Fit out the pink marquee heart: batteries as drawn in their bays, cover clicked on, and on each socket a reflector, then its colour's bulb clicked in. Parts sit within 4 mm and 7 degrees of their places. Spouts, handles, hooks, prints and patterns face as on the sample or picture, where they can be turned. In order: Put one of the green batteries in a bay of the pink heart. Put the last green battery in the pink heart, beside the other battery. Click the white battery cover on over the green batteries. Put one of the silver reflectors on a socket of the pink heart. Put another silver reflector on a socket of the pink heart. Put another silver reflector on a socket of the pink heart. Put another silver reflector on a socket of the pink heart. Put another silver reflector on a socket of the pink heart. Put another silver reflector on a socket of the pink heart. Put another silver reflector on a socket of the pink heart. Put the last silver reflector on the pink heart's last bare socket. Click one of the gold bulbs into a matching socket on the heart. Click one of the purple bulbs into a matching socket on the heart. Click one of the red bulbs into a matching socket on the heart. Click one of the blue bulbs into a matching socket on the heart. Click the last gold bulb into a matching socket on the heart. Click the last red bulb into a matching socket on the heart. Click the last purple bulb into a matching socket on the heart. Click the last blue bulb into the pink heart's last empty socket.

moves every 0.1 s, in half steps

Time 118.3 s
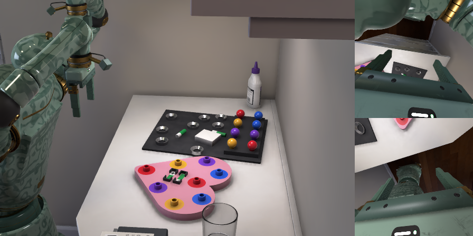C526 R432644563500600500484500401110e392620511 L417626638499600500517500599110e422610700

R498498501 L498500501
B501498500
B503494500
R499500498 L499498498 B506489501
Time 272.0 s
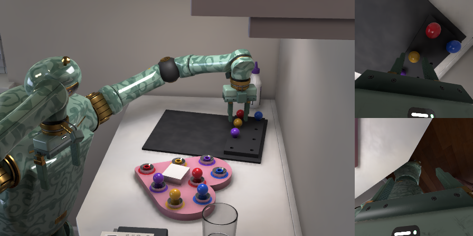C526 R427664503499600500454500411110e386633448 L554689627500600500599500510045e492651661

L498526501
L498512501500502500500
hold
hold
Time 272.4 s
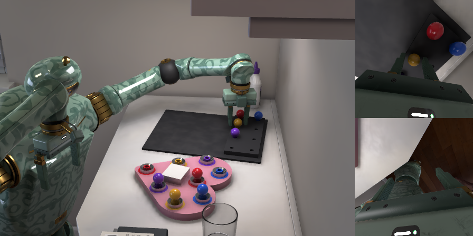C526 R427664503499600500454500411110e386633448 L554692627500600500600500510045e492653662

L498498501500500500473
hold
hold
L500498500
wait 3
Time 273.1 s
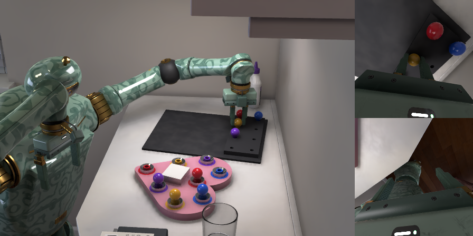C526 R427664503499600500454500411110e386633448 L554691627500600500600500510029e492653662

L497480499
L494458494
L475442473
L455440448
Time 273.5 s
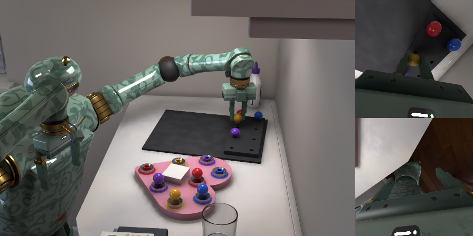C526 R427664503499600500454500411110e386633448 L552684625500600500600500510029e492650661

L437454429
L429472420
L424488416
L422494412
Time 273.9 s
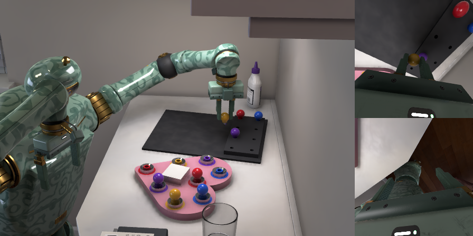C526 R427664503499600500454500411110e386633448 L538678609501600501600499509029e491647660

L422498412
L423500411
L423500411500498500500
L423498411
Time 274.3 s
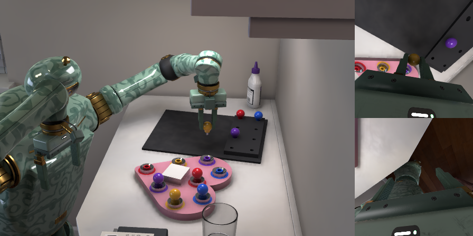C526 R427664503499600500454500411110e386633448 L522678591500600501600500510029e494647654

L422498412
L422500412
L423502411
L430506417
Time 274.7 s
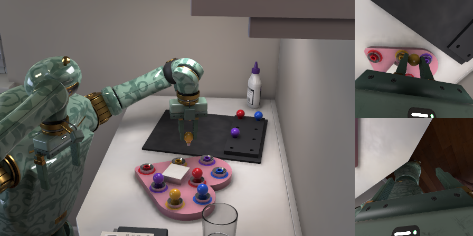C526 R427664503499600500454500411110e386633448 L506678573500600501599500510029e499646641

L450520442
L474532471
L490526492
hold
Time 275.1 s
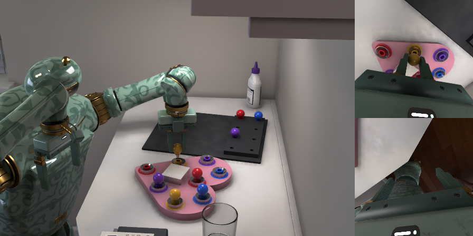C526 R427664503499600500454500411110e386633448 L499683565499600500599501510029e502650634

hold
hold
L503502501499500498500
L504504500
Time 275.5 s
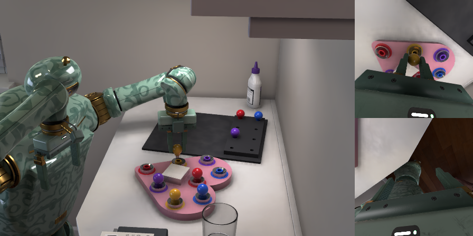C526 R427664503499600500454500411110e386633448 L499683565500600500599500510029e502650635

L503506501
L501508502
L500516500
L500522500
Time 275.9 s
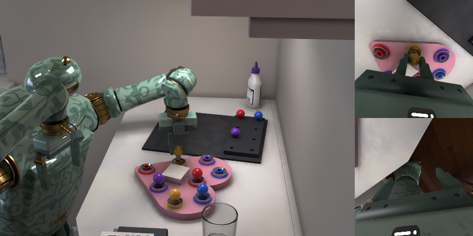C526 R427664503499600500454500411110e386633448 L500684565500600500599500510029e502651635

L498526501
L497526502
L497526502
L495534503503502501500
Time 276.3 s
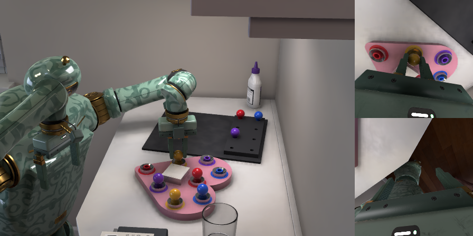C526 R426664503500600500454500411110e386633448 L500688565501600498599499511029e502654636

L495534503
L495530503
L497520502
L498508501
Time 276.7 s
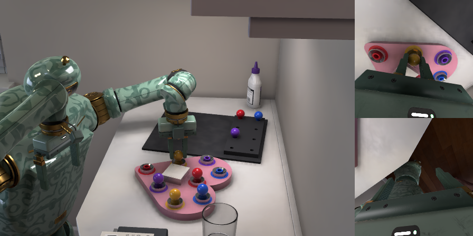C526 R426664503499600500454500411110e386633448 L500688565502600499599498510029e502654636

L499500498
L499494498
L499492498
hold
hold
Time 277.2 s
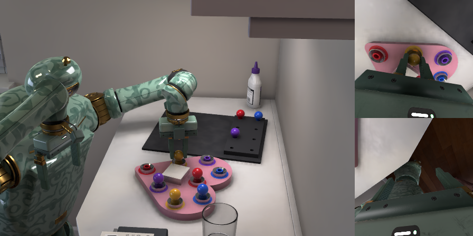C526 R427664503499600500454500411110e386633448 L500688565500600500600500510029e502653635

hold
L497494499500500500512
hold
hold
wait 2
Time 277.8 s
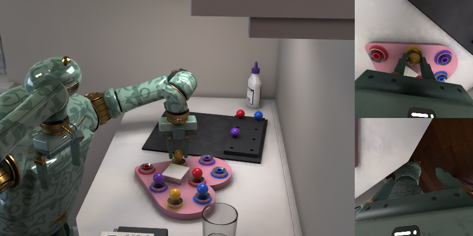C526 R427664503499600500454500411110e386633448 L500688565500600500600499510041e502653635

hold
L500490500
L500472500
L504446509
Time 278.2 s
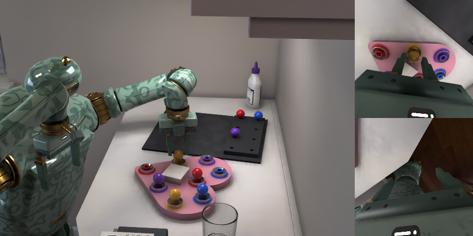C526 R427664503499600500454500411110e386633448 L500684565500600500600500510041e502651634

L515424523500502500500
L530432547498506501500
L550466573498510501500
L562492588500510500500
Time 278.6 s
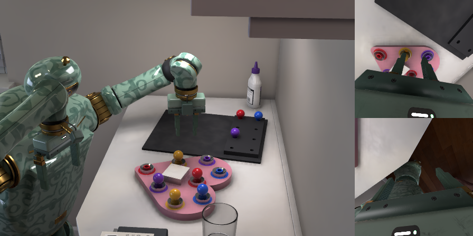C526 R427664503500600500454500411110e386633448 L508673576500600500600500505041e498644642

L566500595500510500500
L566498595500510500500
L565500596502510499500
L565500593502510499503
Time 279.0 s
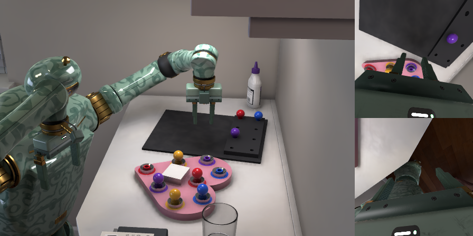C526 R427664503500600500454500411110e386633448 L522673596500600499600500498041e492645656

L565500593502512499500
L566500595502512499500
L566500595502510499500
L568500594502510499500
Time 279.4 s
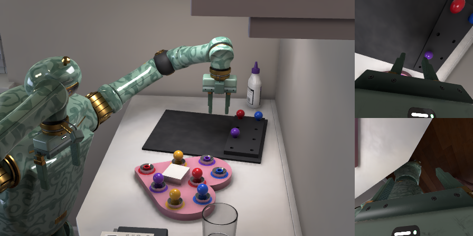C526 R427664503500600500454500411110e386633448 L537673615500600499599500490044e488645663

L568500594502510499500
L566500595502510499500
L566500595502510499500
L564508592502510499500
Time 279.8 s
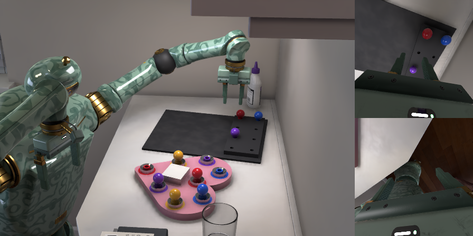C526 R427664503500600500454500411110e386633448 L551673635499600499598500482044e488644663

L561522582502512499500
L545536562501510497500
L522546531502508496500
L507538510
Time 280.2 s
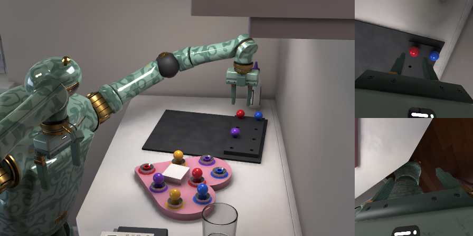C526 R427664503499600500454500411110e386633448 L559681645500600500597500476044e490646661

L501518502502502499500
hold
hold
hold
L498524501
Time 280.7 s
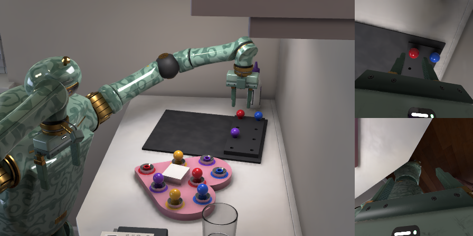C526 R427664503499600500454500411110e386633448 L559682645500600500597500475044e490648662

L498548501501500502500
L499548503
L500530500
L498514501
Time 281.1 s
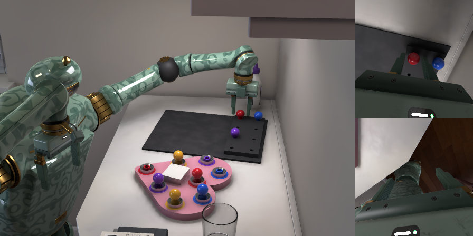C526 R427664503499600500454500411110e386633448 L559691645500600500597500475044e490652664

hold
hold
L497498499500500500473
hold
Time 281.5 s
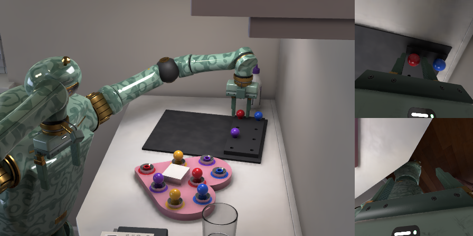C526 R427664503499600500454500411110e386633448 L559692645500600500597501475030e490653664

L498498501
hold
L500498500
hold
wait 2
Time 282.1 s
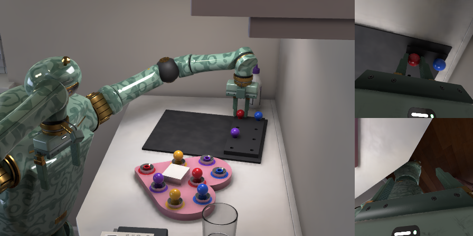C526 R427664503499600500454500411110e386633448 L559692645499600500597501475029e490653664

L498482501
L495462496
L479444478500506500500
L461438458500510500500
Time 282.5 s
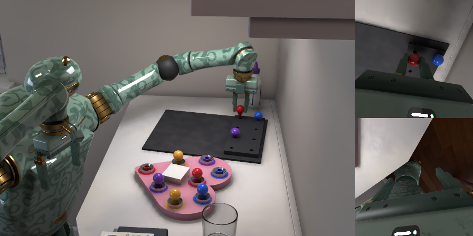C526 R427664503499600500454500411110e386633448 L557685644500600500597500474029e490649664

L444450439500512500500
L433470426500512500500
L427484421498514501500
L424492420498514501500
